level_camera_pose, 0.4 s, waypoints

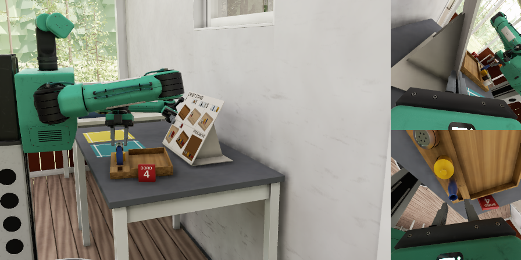R -322 419 1646, 0 93 -36, 100 0 -1, 41. L -114 426 2115, 20 26 -94, -81 -50 -31, 3. Base. Camera 546, 0 22 98, 100 1 0
R420605662500593464600500499041 L472607779520526406419450469003 B500500500

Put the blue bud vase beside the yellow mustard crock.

R423598651487595471590499456041 L482606751519524405419450471000
